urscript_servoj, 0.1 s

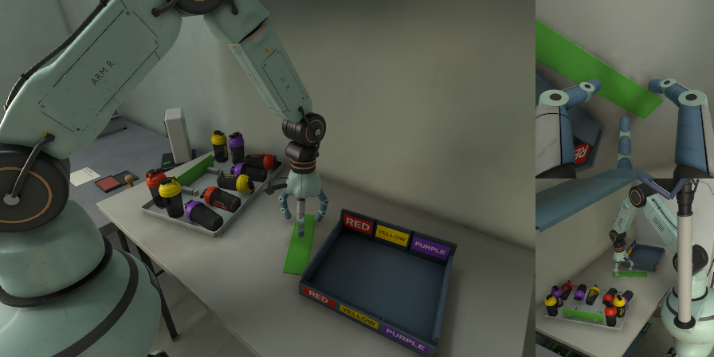R joints 18 41 104 -2 33 -47, 453 -163 30, -5 -3 -100, 86 51 -6, 75, tips 0 -46 147, 40 23 146, -38 22 147. Torso joints 315. Base. Camera -32 -512 516, 62 59 -51, 67 -74 -5
servoj([0.3129, 0.7137, 1.8192, -0.0421, 0.5728, -0.8180])
rq_move(121)
set_thumb([0.000, -0.046, 0.147])
set_index([0.040, 0.023, 0.146])
set_middle([-0.038, 0.022, 0.147])
set_torso([0.315])
set_base([0.000, 0.000, 0.0000])

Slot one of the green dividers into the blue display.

servoj([0.3666, 0.6846, 1.8915, -0.0337, 0.5345, -0.8535])
rq_move(120)
set_index([0.040, 0.023, 0.147])
set_middle([-0.039, 0.023, 0.147])
set_base([0.000, 0.000, 0.0003])
